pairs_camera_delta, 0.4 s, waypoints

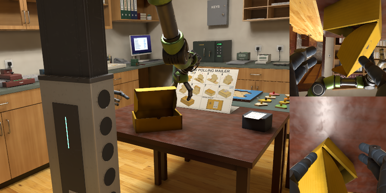R 208 4 1591, 3 97 23, 89 8 -46, 80, tips 0 -49 146, 12 48 147, -12 48 147. L -126 18 1514, 83 43 -36, 49 -25 84, 80, tips 0 49 146, 12 -48 147, -12 -48 147. Base. Camera 501, -4 -98 -21

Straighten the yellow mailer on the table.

R: position x=+63 y=+63 z=-44 rotation rx=+10.6 ry=-7.2 rz=+5.7 grip=+1 thumb thumb_x=+0 thumb_y=+0 thumb_z=+0 index index_x=+0 index_y=+0 index_z=+0 middle middle_x=+0 middle_y=+0 middle_z=+0 | L: position x=-5 y=+107 z=+16 rotation rx=+0.6 ry=-1.3 rz=+6.1 grip=+1 thumb thumb_x=+0 thumb_y=+1 thumb_z=+0 index index_x=+0 index_y=+0 index_z=+0 middle middle_x=+0 middle_y=+0 middle_z=+0 | base forward=+0 left=+0 turn_left=+0.0
